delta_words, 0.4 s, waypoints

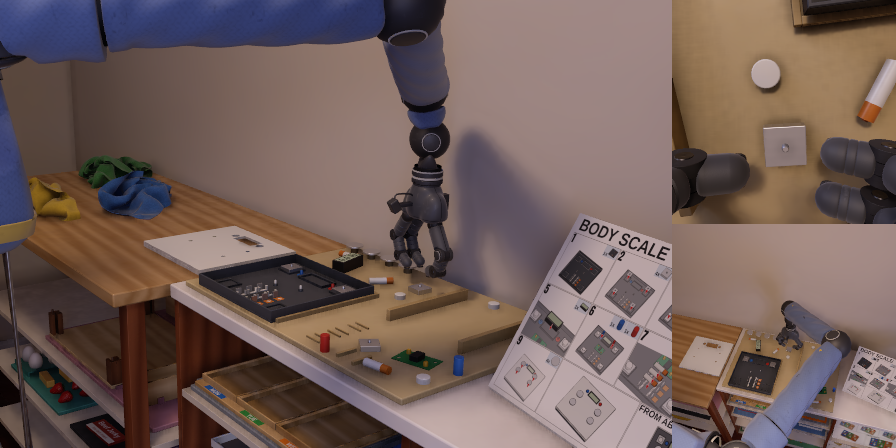R 178 532 1651, -1 100 3, -45 -3 89, 41, tips 0 -32 159, 15 31 160, -15 31 160. Base. Camera 588, 0 26 97, 100 -2 0

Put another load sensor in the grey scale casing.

R left 1 down 36 away 1 tipaway 0t500500500i500500500m500500500
